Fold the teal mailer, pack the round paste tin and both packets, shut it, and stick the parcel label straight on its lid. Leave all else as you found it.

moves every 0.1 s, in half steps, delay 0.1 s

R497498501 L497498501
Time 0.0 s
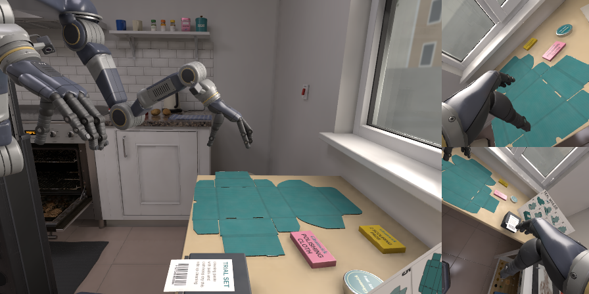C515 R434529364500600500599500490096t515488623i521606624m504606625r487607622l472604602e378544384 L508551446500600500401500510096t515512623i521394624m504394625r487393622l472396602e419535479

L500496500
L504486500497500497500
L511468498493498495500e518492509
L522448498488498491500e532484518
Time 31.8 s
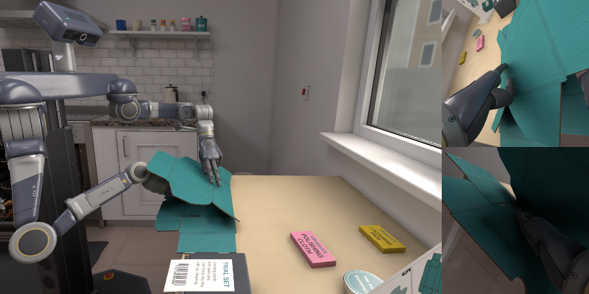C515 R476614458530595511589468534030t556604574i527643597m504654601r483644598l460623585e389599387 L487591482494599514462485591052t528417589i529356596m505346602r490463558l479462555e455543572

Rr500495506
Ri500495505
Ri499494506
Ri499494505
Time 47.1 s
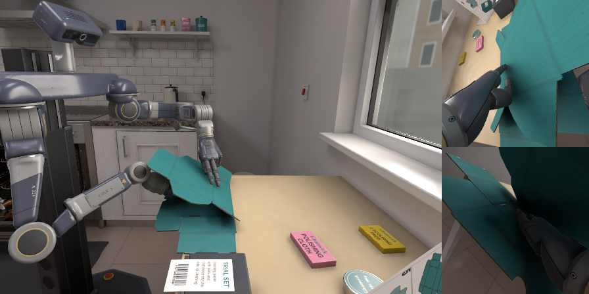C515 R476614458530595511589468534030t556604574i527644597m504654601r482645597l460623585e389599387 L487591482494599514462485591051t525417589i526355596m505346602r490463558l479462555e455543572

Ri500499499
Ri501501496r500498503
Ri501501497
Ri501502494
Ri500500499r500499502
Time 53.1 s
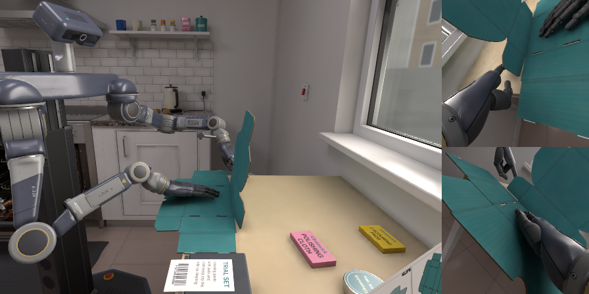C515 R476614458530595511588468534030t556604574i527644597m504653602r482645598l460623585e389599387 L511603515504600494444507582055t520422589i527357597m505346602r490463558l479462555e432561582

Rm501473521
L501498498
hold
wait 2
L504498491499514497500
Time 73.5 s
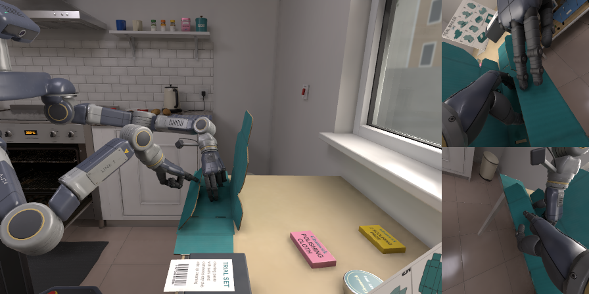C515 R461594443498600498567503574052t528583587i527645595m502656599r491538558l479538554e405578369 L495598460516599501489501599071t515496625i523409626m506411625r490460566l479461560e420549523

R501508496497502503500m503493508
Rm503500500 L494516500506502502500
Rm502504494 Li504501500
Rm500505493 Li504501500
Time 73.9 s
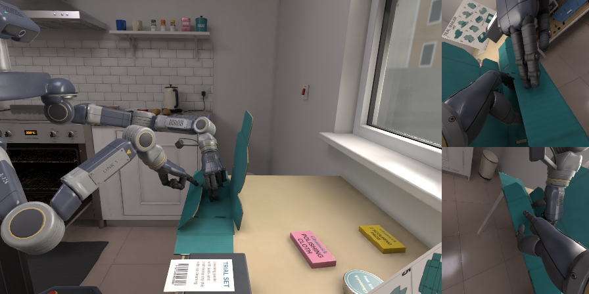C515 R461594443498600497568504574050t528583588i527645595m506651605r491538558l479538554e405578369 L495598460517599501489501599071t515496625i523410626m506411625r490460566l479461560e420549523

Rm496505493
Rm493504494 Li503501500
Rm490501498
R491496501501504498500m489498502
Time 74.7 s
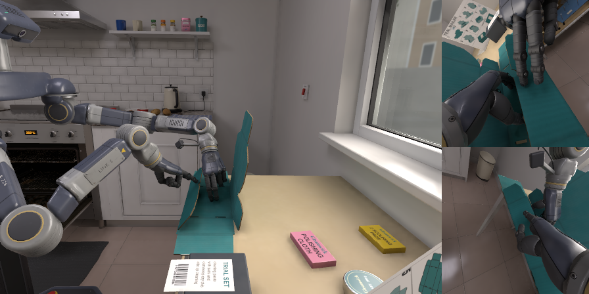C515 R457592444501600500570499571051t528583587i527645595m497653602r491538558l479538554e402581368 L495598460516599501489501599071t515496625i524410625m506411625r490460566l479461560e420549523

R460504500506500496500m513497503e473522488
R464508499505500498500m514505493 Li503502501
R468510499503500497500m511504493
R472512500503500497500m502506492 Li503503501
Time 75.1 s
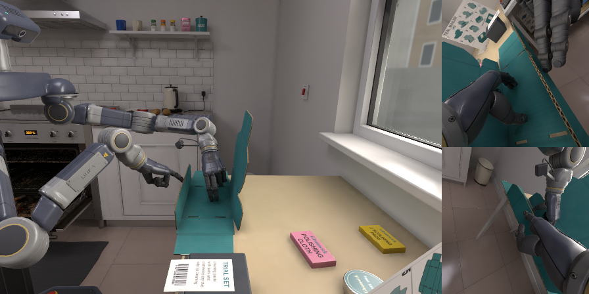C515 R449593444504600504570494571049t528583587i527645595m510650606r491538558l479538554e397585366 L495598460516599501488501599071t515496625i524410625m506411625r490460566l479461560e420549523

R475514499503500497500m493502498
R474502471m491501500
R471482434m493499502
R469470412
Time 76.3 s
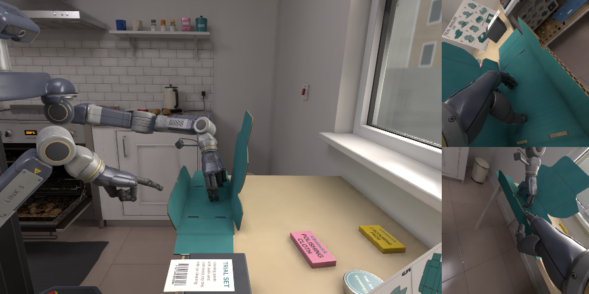C515 R440584401506600507572491569051t528583587i527645595m505654602r491538558l479538554e372589350 L495598460517599501488501599070t515496625i524411625m506411625r490460566l479461560e420549523

R567494425497502501500e522464474
R574502438e529464481
R584510452e540468491
R592518470498502499500e549470501
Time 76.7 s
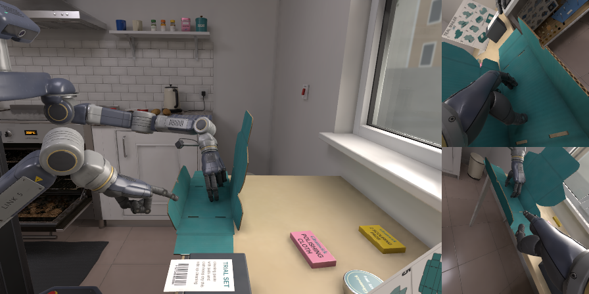C515 R454583384505600506572492569051t528583587i527645595m505654602r491538558l479538554e377581345 L495598460517599501488501599070t515496625i524411625m506411625r490460566l479461560e420549523

R596524485e554470510
R597526492e558470515
R596528493499502497500e561470521
R596528493e563466526
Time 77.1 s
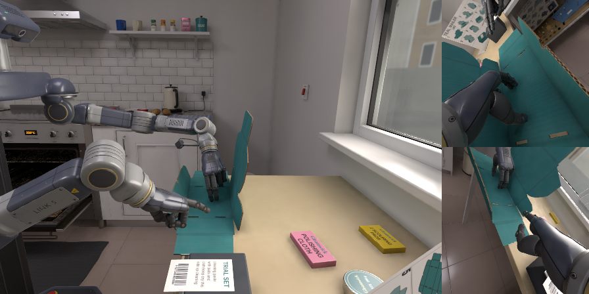C515 R475588379505600505573493568051t528583587i527645595m505654602r491538558l479538554e389574346 L495598460517599501489501599070t515496625i524411625m506411625r490460566l479461560e420549523

R596528495498502499500e565460533
R587534507 Li503503500
R572542525499502497500
R561548536
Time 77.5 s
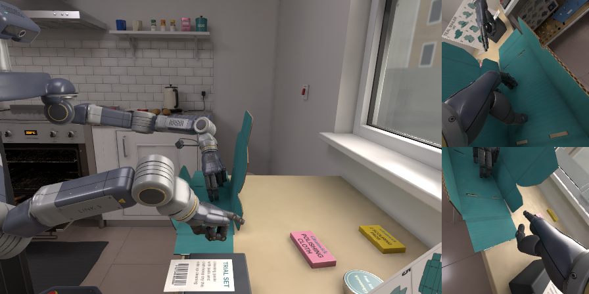C515 R496594377504600505574493567051t528583588i527645595m505654602r491538558l479538554e403566353 L495598460516599501489501599070t515496625i524411625m506411625r490460566l479461560e420549523

R557548541
R548538554
R532522570
R493506547
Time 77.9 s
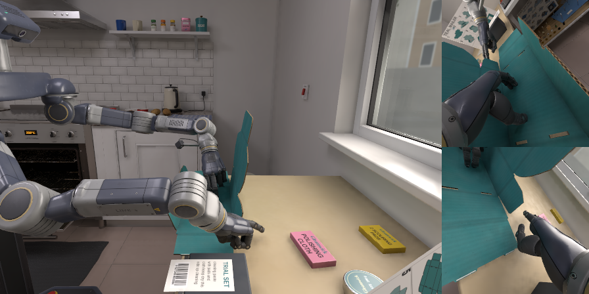C515 R508604386505600505574493567051t528583588i527645595m505654602r491538558l479538554e412563364 L495598460516599501489501599070t515496625i524411625m506411625r490460566l479461560e420549523

R446494501
R429486480499498502500e449536447
R435482486496494505500 Li503504501
R445482494493490506500i501502496
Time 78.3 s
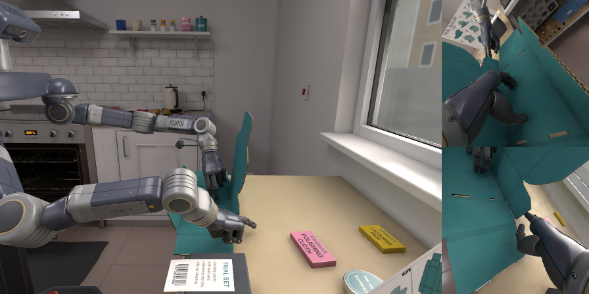C515 R501603389505600504574493567051t528583587i527645595m505654602r491538558l479538554e406569359 L495598460516599501489501599070t515496625i524411625m506411625r490460566l479461560e420549523

R448482497493490508500i502504494
R454482502493488508500i502504494
R466482511493484508500i503504493 Li502503501
R474482518493480508500i503504493
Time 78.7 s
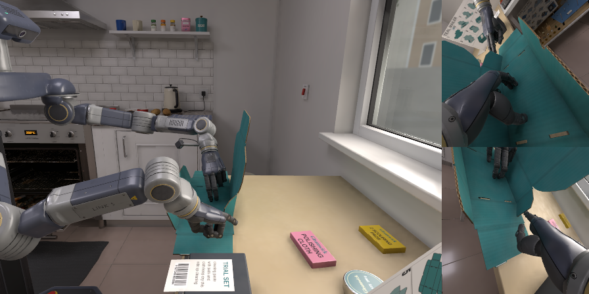C515 R489599389499600499568501574052t528583587i527648592m505654602r491538558l479538554e402570355 L495598460516599501489501599070t515496625i524411625m506411625r490460566l479461560e420549523

R477482521491480507500i503504493
R475480538488482508500
R473478560488482510500i503504494
R482482570488484508500i502503495e533474527 Li501502500
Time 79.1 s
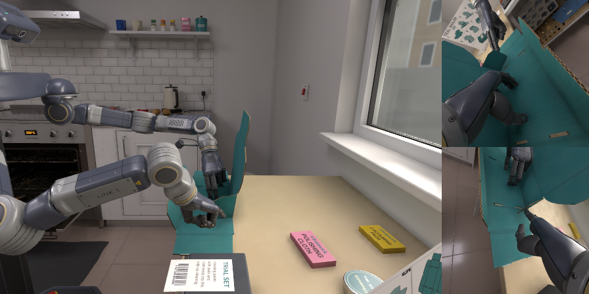C515 R484595395494599490556511582053t528583587i528650588m505654602r491538558l479538554e406566357 L495598460516599501489501599070t515496625i524411626m506411625r490460566l479461560e420549523

R500486568488488508500i500500499e540466536
R512492560489496507500i498494508e540468541
R516496553492504505500i496490514
R521498542492506504500i497492511
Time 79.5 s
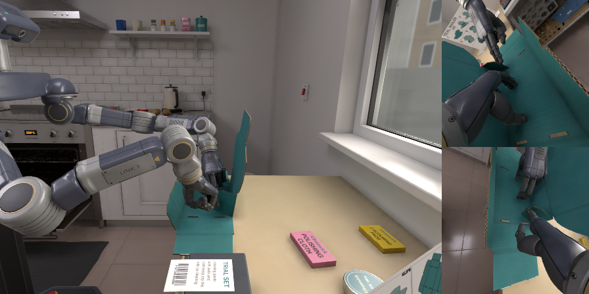C515 R484593407489598482550521584053t528583587i529649588m504653602r491538558l479538554e412561362 L494598460516599501489501599070t515496625i524411625m506411625r490460566l479461560e420549523

R523500534492506504500i499497505m500501499
R521500525495504502500i501500500m500502499
R514500514497502501500m500502498
R509500505i501502497
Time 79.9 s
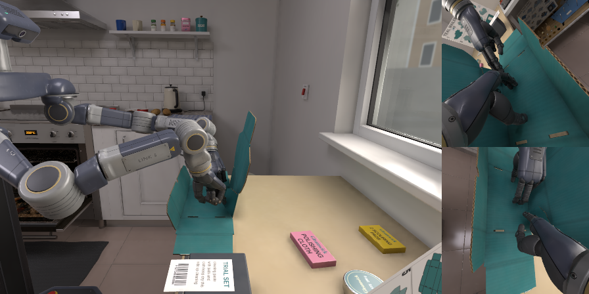C515 R488593415485596478553527581050t528583588i526643598m505653602r491538558l479538554e418556370 L494598460516599501489501599070t515496625i524411625m506411625r490460566l479461560e420549523

R502500501500502500500i501505494m499501498
Rm499501499
R498500499i500503496m498500499
Ri500500499m498499501
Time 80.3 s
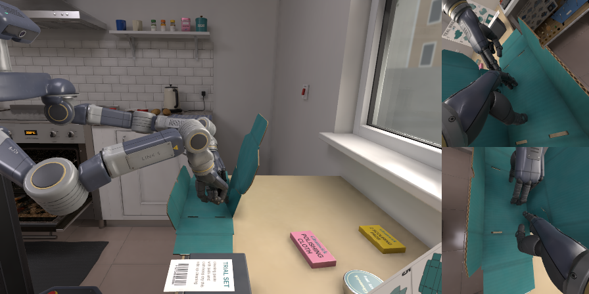C515 R489593415485596478553527580052t528583588i527645595m505654601r491538558l479538554e419555372 L494598460516599501489501599070t515496625i524411625m506411625r490460566l479461560e420549523

Ri500499501m498498502
Ri500498502m499498502
Rm500498502
Rm501499501
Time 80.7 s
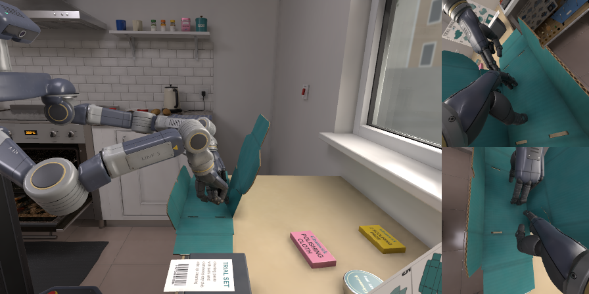C515 R489593415485596478553527580050t528583587i527644596m503652603r491538558l479538554e419555372 L494598460516599501489501599070t515496625i524411625m506411625r490460566l479461560e420549523

Rm502501499
R486500486503496499500m502501499
R468498465507492494500
R465500446511494493500m499501500
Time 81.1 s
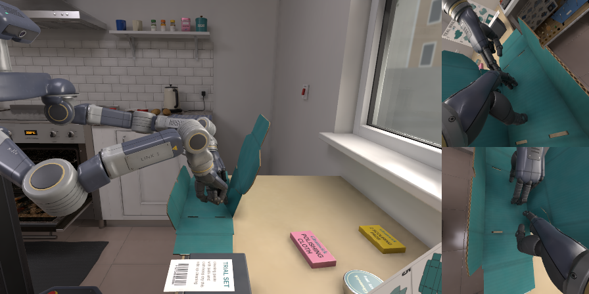C515 R488593414486597478553526581049t528583587i527643597m506652603r491538558l479538554e418556370 L494598460516599501489501599070t515496625i524410625m506411625r490460566l479461560e420549523

R471504434513496494500m498501500
R488510425514504492500m498500499e458528452 Li502503501
R503516418514512490500e458526459
R508514439511512493500m500503497e473516475
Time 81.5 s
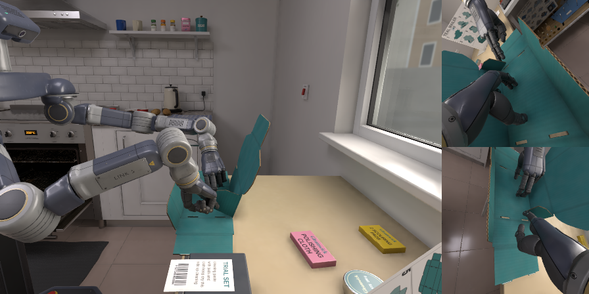C515 R483594401492599487553516584050t528583587i527643597m504653603r491538558l479538554e408564358 L494598460516599501489501599070t515496625i524411625m506411625r490460566l479461560e420549523

R504506474m500505493
Rm500505494
hold
R499500502
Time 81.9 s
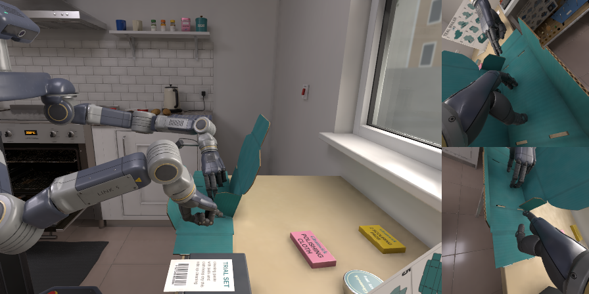C515 R484595393494600492557510581051t528583588i527643597m504655601r491538558l479538554e404566355 L494598460516599501489501599070t515496625i524411626m506411625r490460566l479461560e420549523

Rm501500500
R499500502m500499501
R501500503m500499501 Li502502500
Rm500499501
Rm500498502
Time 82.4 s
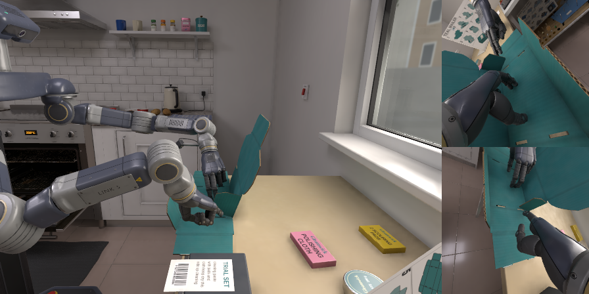C515 R484596393494600492557510581051t528583587i527643597m504655600r491538558l479538554e405566355 L494598460516599501489501599070t515496625i524411626m506411625r490460566l479461560e420549523

hold
Rm500499501
R510504502503500499500
R546514498508502495500
R579524500512504492500
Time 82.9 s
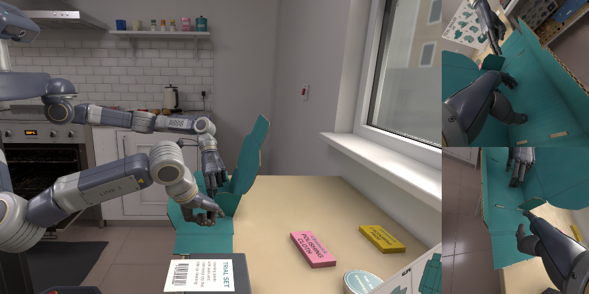C515 R489597393496600495558507581050t528583588i527643597m504653602r491538558l479538554e406566357 L494598460516599501489501599070t515496625i524411625m506411625r490460566l479461560e420549523

R591528508514504490500
R581530528515504489500
R554528561514504486500
R528518573511504487500 Li501502500
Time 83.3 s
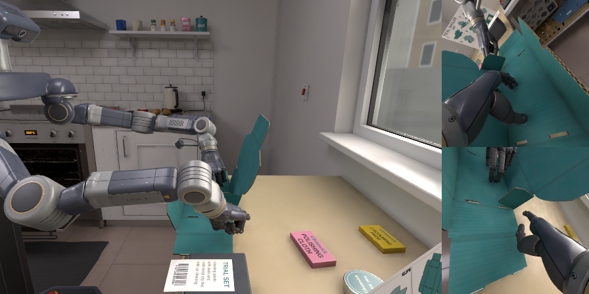C515 R506603399503600506560494580050t528583587i527643597m504653602r491538558l479538554e415562368 L495598460516599501489501599070t515496625i524411625m506411625r490460566l479461560e420549523

R504496546
R490480515
R483476500e492500482
R483480500
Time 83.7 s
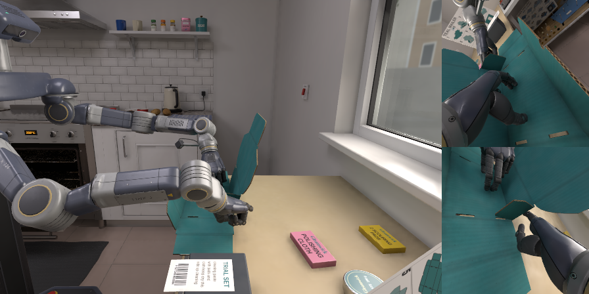C515 R506602405506600508561490579050t528583587i527643597m504653602r491538558l479538554e414565369 L494598460516599501489501599070t515496625i524411625m506411625r490460566l479461560e420549523

R485484501i500501499
R489490502i501501499
R497498501
R504504501i502501499 Li502503501
